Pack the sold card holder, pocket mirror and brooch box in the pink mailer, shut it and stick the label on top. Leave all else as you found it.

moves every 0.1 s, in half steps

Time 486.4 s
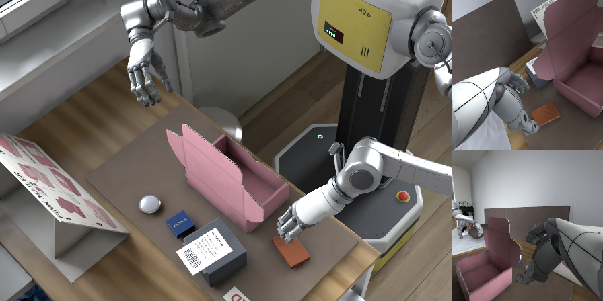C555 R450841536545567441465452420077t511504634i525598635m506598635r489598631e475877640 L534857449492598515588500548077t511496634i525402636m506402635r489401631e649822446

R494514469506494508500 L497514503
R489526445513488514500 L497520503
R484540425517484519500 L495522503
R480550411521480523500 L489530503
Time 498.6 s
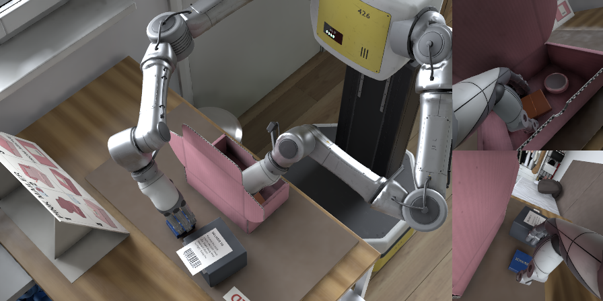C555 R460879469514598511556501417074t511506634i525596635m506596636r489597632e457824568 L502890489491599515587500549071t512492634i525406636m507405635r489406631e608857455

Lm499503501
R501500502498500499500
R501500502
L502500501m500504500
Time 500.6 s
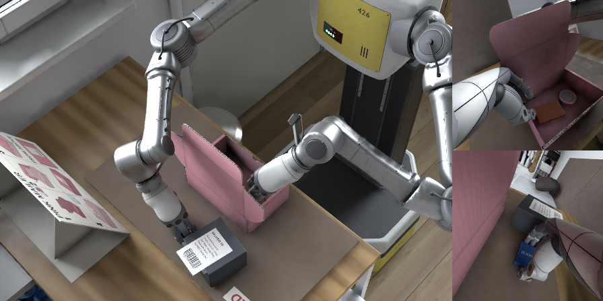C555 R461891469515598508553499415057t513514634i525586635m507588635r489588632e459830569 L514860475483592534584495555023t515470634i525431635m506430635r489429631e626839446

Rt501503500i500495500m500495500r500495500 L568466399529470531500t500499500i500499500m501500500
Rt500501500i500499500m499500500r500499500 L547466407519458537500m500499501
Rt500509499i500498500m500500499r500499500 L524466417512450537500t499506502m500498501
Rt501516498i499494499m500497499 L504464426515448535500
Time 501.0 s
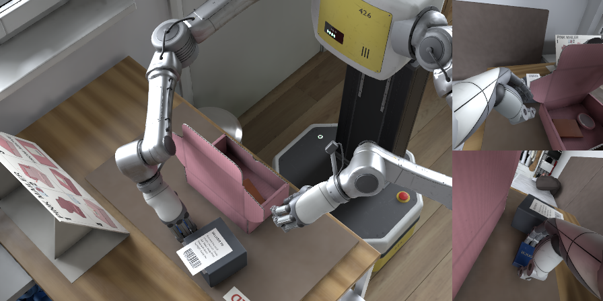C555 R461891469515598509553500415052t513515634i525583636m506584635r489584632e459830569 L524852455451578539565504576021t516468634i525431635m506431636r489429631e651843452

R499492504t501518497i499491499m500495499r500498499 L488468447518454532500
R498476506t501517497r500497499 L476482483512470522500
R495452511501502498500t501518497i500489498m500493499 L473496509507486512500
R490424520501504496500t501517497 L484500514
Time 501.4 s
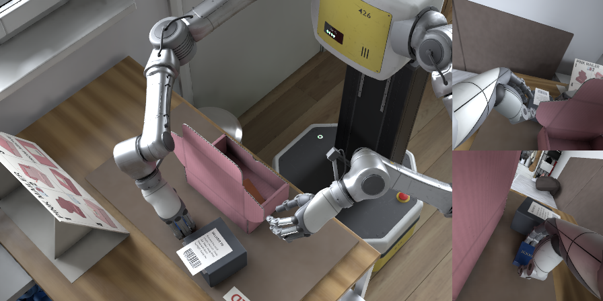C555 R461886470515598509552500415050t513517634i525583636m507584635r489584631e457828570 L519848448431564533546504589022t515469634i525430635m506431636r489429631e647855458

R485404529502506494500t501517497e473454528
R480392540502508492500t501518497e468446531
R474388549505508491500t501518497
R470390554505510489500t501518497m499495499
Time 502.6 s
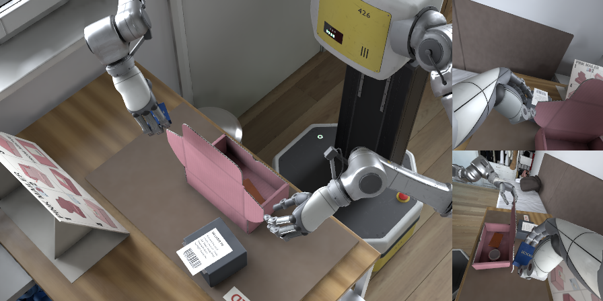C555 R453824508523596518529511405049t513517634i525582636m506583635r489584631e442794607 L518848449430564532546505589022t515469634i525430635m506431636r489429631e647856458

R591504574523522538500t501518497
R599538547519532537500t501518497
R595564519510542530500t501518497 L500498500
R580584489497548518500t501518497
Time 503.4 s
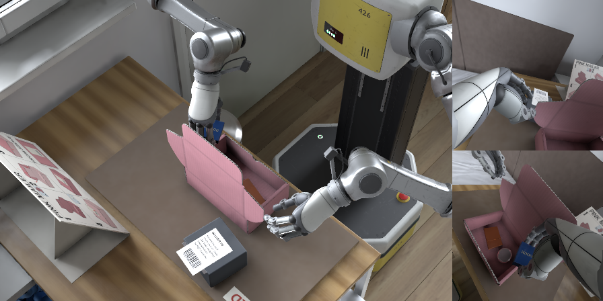C555 R484852510509599509464512407049t513517634i525582635m506583635r489584631e441803606 L518848449430564532546505589022t515469634i525430635m506431636r489429631e646856458

R530584469470532489500t501518497
R518564482479520492500t501518497e509578498
R509540492488508497500t501518497e508548500
R502518499t501518497e503522503
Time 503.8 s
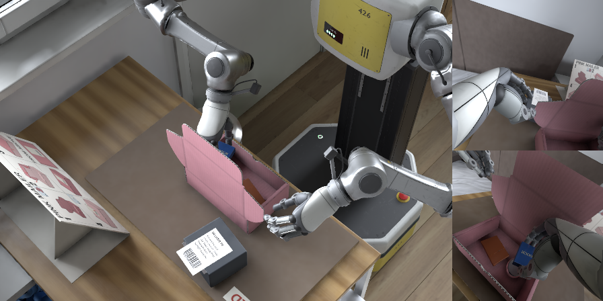C555 R488866504515599492450500413049t513517634i525582635m506583635r489584631e443821605 L518848449430564532546505589022t515469634i525430635m506431636r489429631e646856458

Rt501518497e502508501
Rt501518497
Rt501518497
Rt501518497
R501500502t501518497
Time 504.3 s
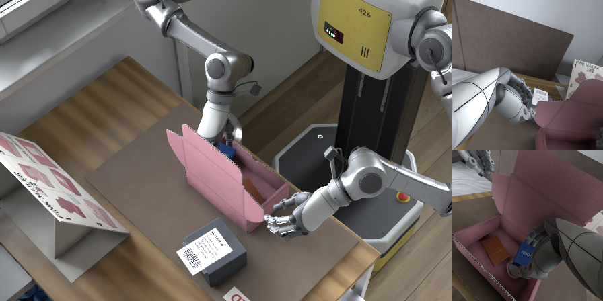C555 R488866504515598491450500413049t513517634i525582635m506583635r489584631e443822605 L518848449430564532546505589022t515469634i525430635m506431636r489429631e646856458

R501512502t500518497
R501528502t500518497
R499548502t500518497
R499564502t500518497r500498500
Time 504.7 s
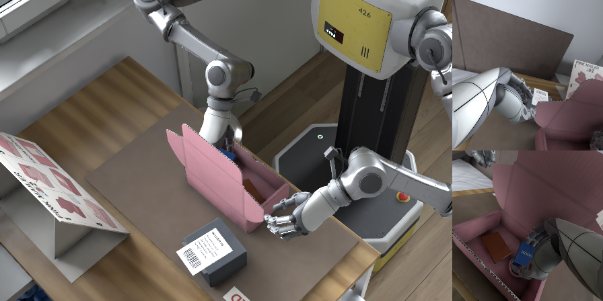C555 R488875504515598491450500413049t513517634i525582635m506583635r489584631e444826606 L518848449430564532546505589022t515469634i525430635m506431636r489429631e646856458

R501562502t500518497
R503548503t500518497e508530502
R501538502t500518497
R501530502t500516498i499492499
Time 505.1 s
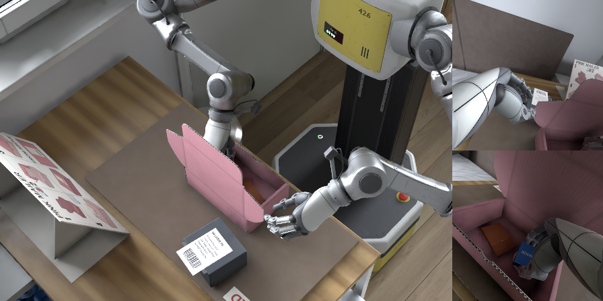C555 R489885504515598491450500413049t513517634i525582635m506583635r489584631e446834607 L518848449430564532546505589022t515469634i525430635m506431636r489429631e646856458

R499518502t500506500i500496500m500498500r500499500
Rt500499500i500501500m500501500r500501500
hold
Ri500501500m500501500r500501500
Rt500500499i500501500m500501500r500501500
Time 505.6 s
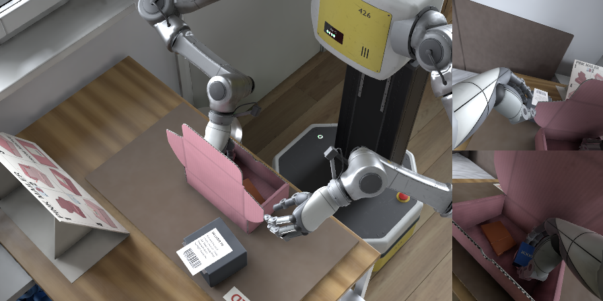C555 R489887504515598491450500413053t513514634i525584635m506584635r489585631e446836607 L518848449430564532546505589022t515469634i525430635m506431636r489429631e646856458

Rt500499500i500502500m500502500r500503500
Rt499495500i500507500m500506500r500506500
Rt499494500i500508500m500507500r500507500
Rt499496500
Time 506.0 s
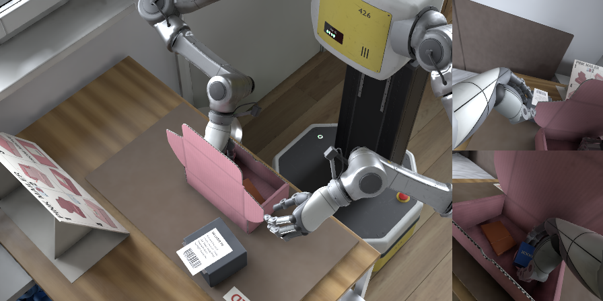C555 R489887504515598491450500413061t512512634i525588636m506589635r489589631e446836607 L518848449430564532546505589022t515469634i525430635m506431636r489429631e646856458

Rt500499500i500502500
hold
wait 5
R501486502
R501468502t500502500i500499500m500499500r500499500
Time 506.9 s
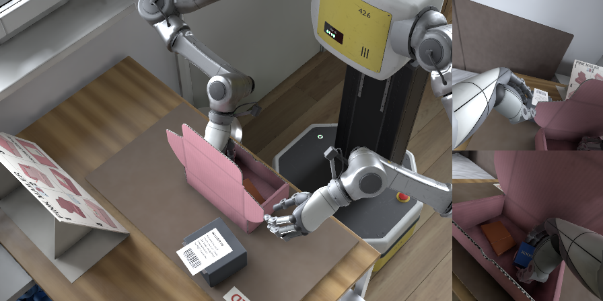C555 R489886504515598491450500413066t512509634i525592636m506592635r489593631e446835607 L518848449430564532546505589022t515469634i525430635m506431636r489429631e646856458

R499440502t501506500i500496500m500496500r500495500
R499414502t501509500i500492500m500492500r500492500e487440486
R505394495501502502500t502510500i500490500m500490500r500490500e487424471
R510384486505504505500t502511500i500489500m500489500r500490500e493418452
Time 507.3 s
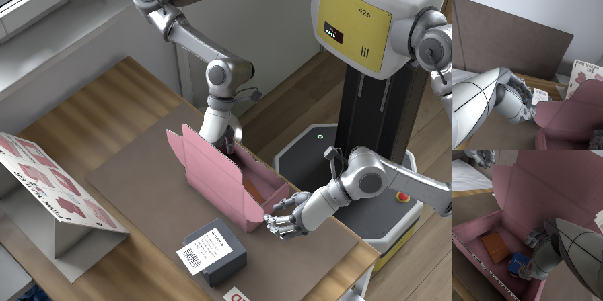C555 R489869503514599491449499414050t513518634i525584636m506585635r489585631e444824604 L518848449430564532546505589022t515469634i525430635m506431636r489429631e646856458

R516382480506508510500t502510500i500489500m500489500r500489500e500412435
R520382473504510514500t501509501i500489500m500489500r500489500
R521382471499512518500t501507501i500494500m500495500r500495500
R518382474493516523500t500502500i500496500m500496500r500496500
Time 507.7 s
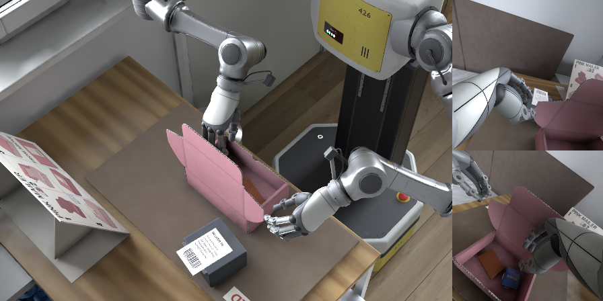C555 R492844498504600492443496418026t515529635i525571636m506572635r489572631e445806590 L518848449430564532545505589022t515469634i525430635m506431636r489429631e646856458

R512384474487518525500m500499500e524420438
R501388467483520524500t500505498i500496499m500498499
R485408456483520522500t500502500i500499500m500499500
R470434446484518518500t500504499i500498499
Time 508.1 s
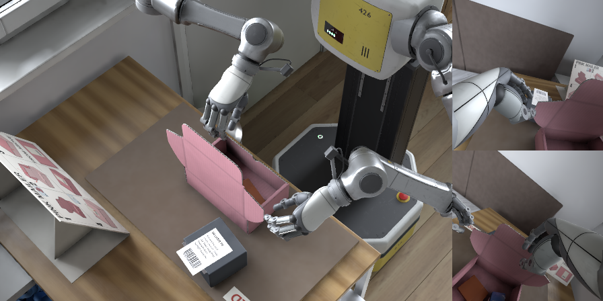C555 R491821489485597482434476428020t516533633i525568635m506570635r489570631e450790578 L519848449430564532545505589022t515469634i525430635m506431636r489429631e646856458

R466466453490510512500t500507499i499496499m500498500
R468488466494504507500t500499500i500501500m501500500
R482498484t499497501m500501500
R494500498m500501500
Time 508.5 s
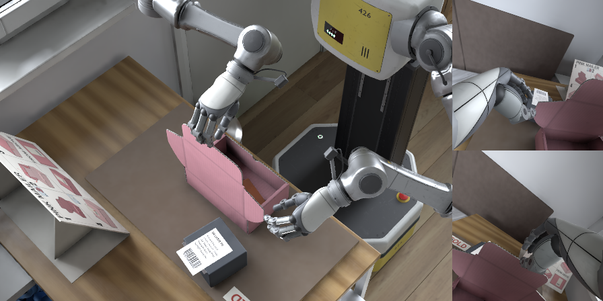C555 R485816481479595478432470433019t516534634i525568635m507570635r489570631e452789574 L518848449430564532546505589022t515469634i525430635m506431636r489429631e646856458

hold
hold
hold
hold
hold
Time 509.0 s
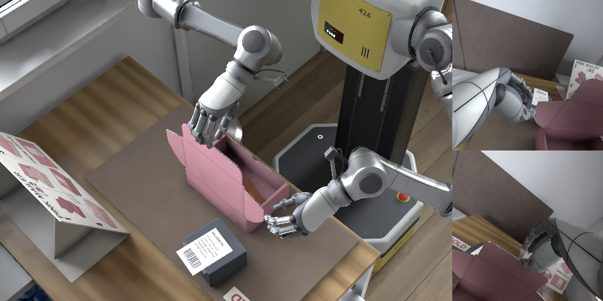C555 R485816481478595478433469433021t515532634i525569635m507570635r489570631e452789574 L519848449430564532546505589022t515469634i525430635m506431636r489429631e646856458

R496500505
hold
R499498504
hold
hold
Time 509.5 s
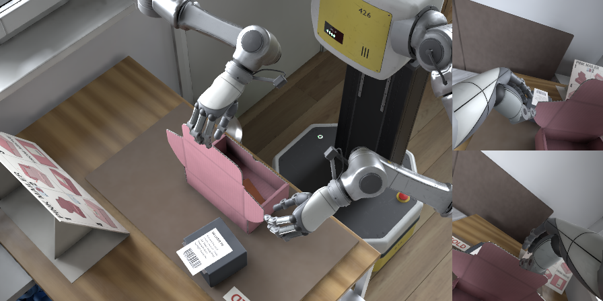C555 R484817481478595478433469433021t515532634i525569635m507570635r489570631e452789575 L518848449430564532546505589022t515469634i525430635m506431636r489429631e646856458

R503516503
R503536503t500502500i500499500m500499500r500498500e501516496
R501548502499502502500t501505500i500496500m500495500r500495500
R501544504497502503500r500495500
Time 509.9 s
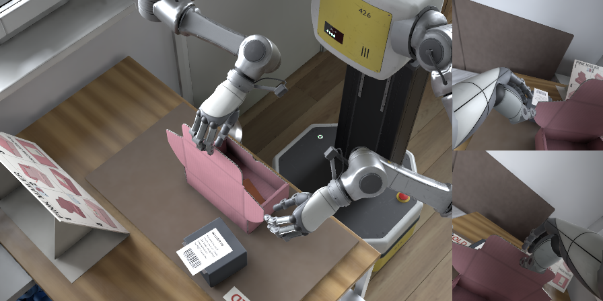C555 R485824481477595478432468434016t516535634i525567635m507567635r489567632e452792574 L518848449430564532546505589022t515469634i525430635m506431636r489429631e646856458

R501532504497500503500t501504500i500496500m500495500r500494500
R501516504497500503500t501504500i500496500m500495500r500494500
R503504505497500503500i500496500m500495500r500494500
R503500505495500505500t501504500i500495500m500495500r500494500
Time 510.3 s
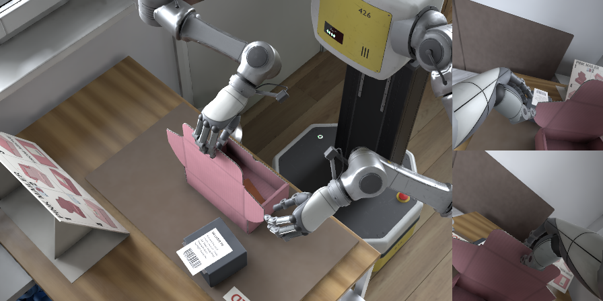C555 R485828481475594475433465434006t517539634i525562635m507561635r489560632e452796574 L518848449430564532546505589022t515469634i525430635m506431636r489429631e646856458

R509502511485500516500t501504500i500495500m500495500r500494500
R515506519473500528500i500495500m500495500r500499499
R522510525465500534500t500499500i500495500m500496500
R525516528462500537500t502516494i498492497m500496498r500495498e507532481
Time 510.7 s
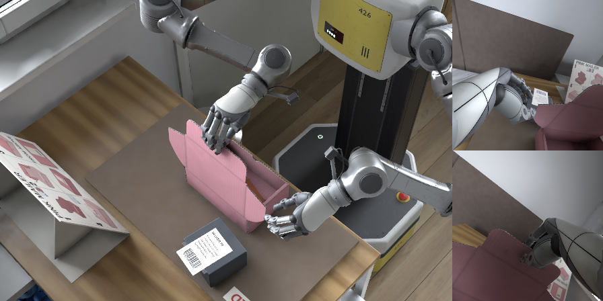C555 R488828484457579457443439444002t517540635i525559636m507557636r489559631e452801573 L519848449430564532546505589022t515469634i525430635m506431636r489429631e646856458

R525520528462500539500t504533484i496483491m499492494r500495498e515532475
R524524526464500538500t506544474i495476486m499489492r500493497e518550474
R521528523467500534500t506542476m499488493r500492497e515606490
R519534522468500531500t505540477i497477488m499487493e514638508
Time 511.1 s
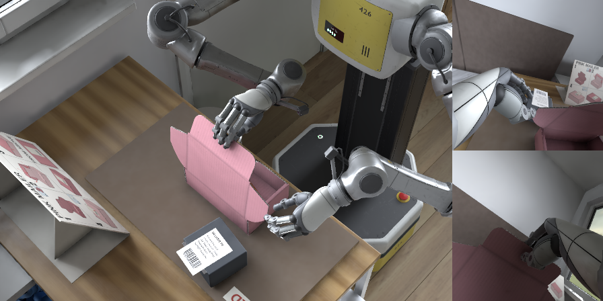C555 R493831489439552440463415463000t518545633i524558635m507558635r488560632e455813569 L519848449430564532546505589022t515469634i525430635m506431636r489429631e646855458

R517540521471500527500t505539478r501491496e516626515
R512546516474500524500t505538477r501492496e516592515
R506550510479502521500t505538477e516578517
R499550504483502516500t505539477r500494497e513566520
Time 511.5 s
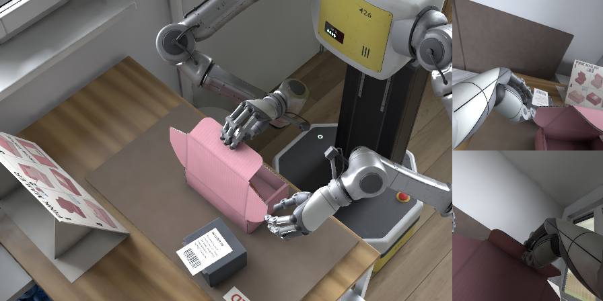C555 R495838491432529433480404479000t518545633i524557635m505558635r489558631e459834571 L519848449430564532545505589022t515469634i525430635m506431636r489429631e646856458

R496546499488500511500t505539477m500487494r500495498e512560524
R493540496492500506500t504531484i497483492m500491496r500497499e509554526
R489532495t501512496i499494498m500496499r500499500e508542523
R488526492505500495500t500501500i501500500m500498500r500501500e505530520
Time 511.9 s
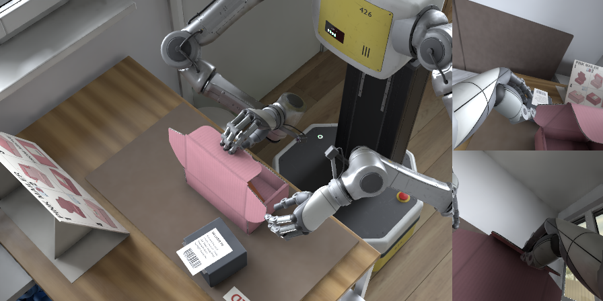C555 R495843491431521431485402486000t517544633i521559635m505561635r489559631e461844575 L519848449430564532546505589022t515469634i525430635m506431636r489429631e646856458

R486524492509500492500t500500499m500498499e503526520
R487524494509500490500t500501499i501497499r500499499e503526518
R490520497509500490500t500502498i500497498m500495497r500500499e505526518
R496512501509500490500t501503498i500498498m500495497r500501499e505524518
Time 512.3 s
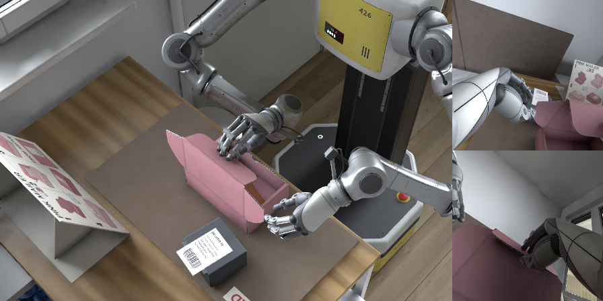C555 R493847489432528432480404480013t516537634i525565636m505568637r488562631e462849578 L519848449430564532546505589022t515469634i525430635m506431636r489429631e646856458

R510494515512500487500t500499499i499501498m500497497r500506499e513536520
R528470533515500485500t499495499i500505498m501500497r501507499e524550519
R538442542518500482500t499492500i500508499m501502497r500510500e537560510
R541426539518498482500t499496500i500505499m501501498r500503501e552560494
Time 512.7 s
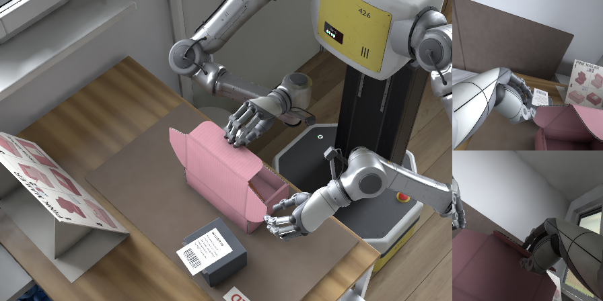C555 R499839495436543436469410469023t515531633i525571634m506570634r489571631e467859581 L518848449430564532546505589022t515469634i525430635m506431636r489429631e646856458

R532442518512492489500t500499501i500501501m501501499r500501501e544546492
R521460491507486491500i500498501m500500501e528528496
R499448473509484482500e510498480
R478422467511482468500e496468463
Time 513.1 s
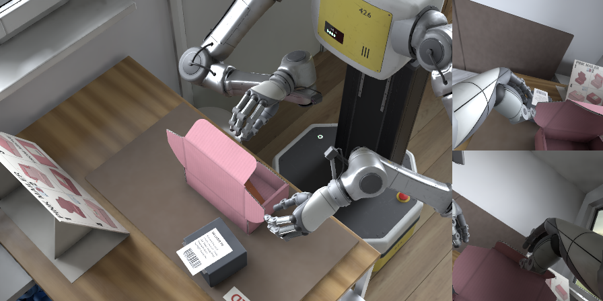C555 R503830493446554435464416460023t515531634i525570635m506570635r489570631e473865578 L519848449430564532546505589022t515469634i525430635m506431636r489429631e646856458

R461404470510486457500m500500501e493454452
R444396478510492449500e499450446
R427404487508496442500e503456453
R417426499507498438500e491460474
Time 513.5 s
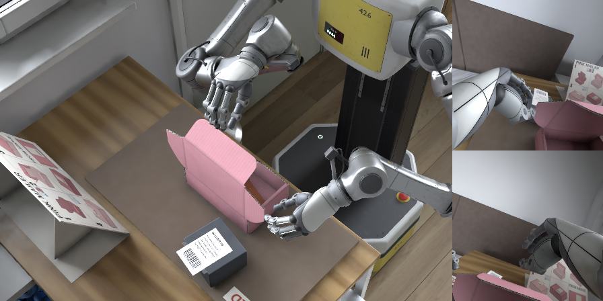C555 R492812487476574438439438450022t515532634i524570635m506570635r489570631e473855567 L519848449430564532545505589022t515469634i525430635m506431636r489429631e646856458

R412474518511498441500e483486508
R409520536511498447500e488520536
R413552550509498455500
R421568559504500464500
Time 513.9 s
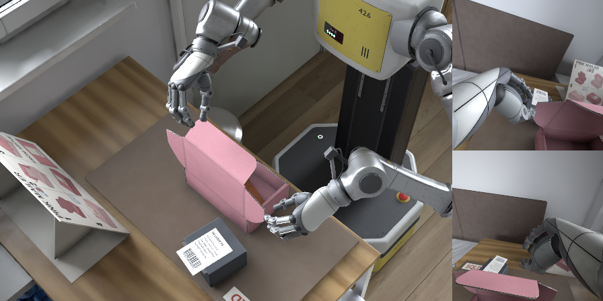C555 R475814493510582444422472444022t515532634i524570635m506570636r489570631e471858573 L518848449430564532546505589022t515469634i525430635m506431636r489429631e646856458

R428574565498502470500
R431576568493504473500
R432576570489508474500
R434576571486510475500
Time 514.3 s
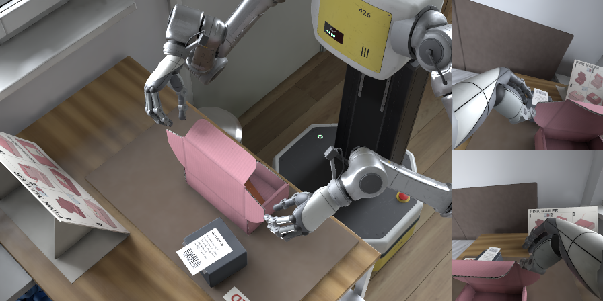C555 R458833509527574439415488448022t515532634i524570635m506570636r489570631e475874592 L519848449430564532546505589022t515469634i525430635m506431636r489429631e646856458

R442576565485510479500
R454570553487510482500
R474556532489508487500
R494540513494506492500
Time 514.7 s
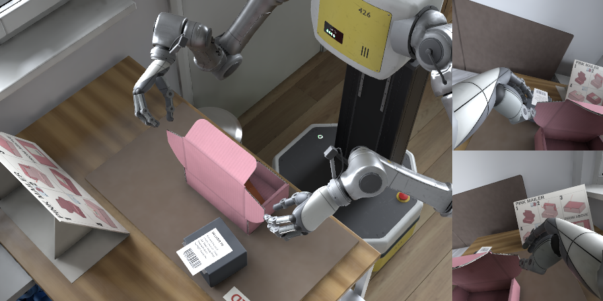C555 R450846518532564431411495454022t515532634i524570635m506570636r489570631e486887606 L518848449430564532546505589022t515469634i525430635m506431636r489429631e646856458

R503520503
hold
hold
hold
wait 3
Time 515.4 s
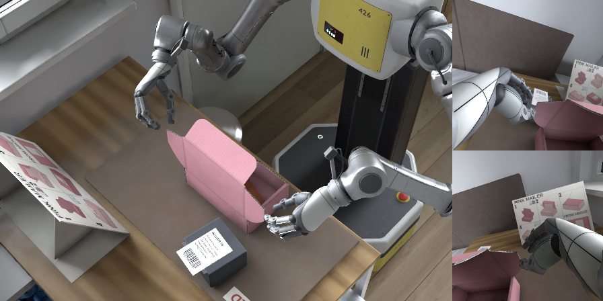C555 R451848518532564430411495455022t515532634i524570635m506570636r489570631e489888607 L518848449430564532546505589022t515469634i525430635m506431636r489429631e646856458

hold
R493498494501500496500 L497498497503500497500
R492498485504500493500 L491498493506500493500
R507498475504500495500 L479498509
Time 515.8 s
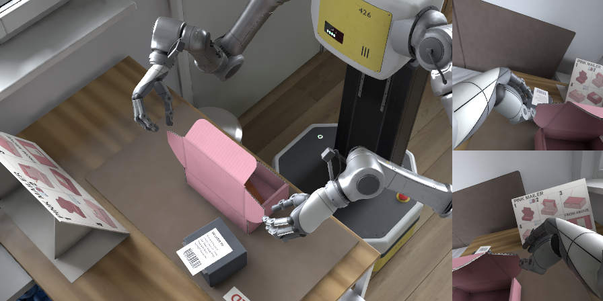C555 R450848515534564431411499455022t515532634i524570635m506570636r489570631e487887605 L517848448432565534546501589022t515469634i525430635m506431636r489429631e645854456

R528498468t500502500i500499500m500498500r500498500 L469498529t500497500i500502500m500502500r500501500
R538498467500502500500t501505500i500496500m500495500r500495500 L466498540500498500500t501494500i500505500m500506500r500504500
R538496469500504500500t501505500m500495500r500495500 L466498538500496500500i500505500r500504500
R525498478500504500500t501505500i500496500m500494500r500495500 L478498527500494500500t501495500i500505500m500506500r500505500
